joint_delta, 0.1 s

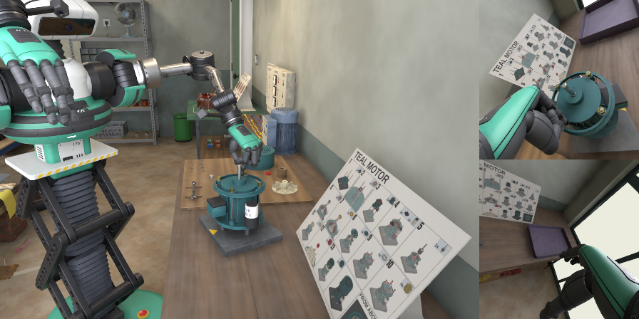R joints 109 61 -70 114 -99 95 -129, 460 -217 424, 0 0 -100, 100 0 0, 96, tips 15 -12 123, 21 106 124, 4 106 125, -13 107 122, -28 104 102. L joints 113 67 -120 111 68 -46 46, 519 253 171, -1 -2 -100, -99 15 0, 0, tips 21 -43 80, 19 -43 123, 6 -44 74, -10 -40 66, -22 -38 59. Torso joints 308. Base. Camera 1043 -461 539, -56 75 -35, 80 60 0

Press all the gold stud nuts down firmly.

Rr500500500 L501516498487508503473500t500500500i499494502m500500501r500500500l500500500 B500500500
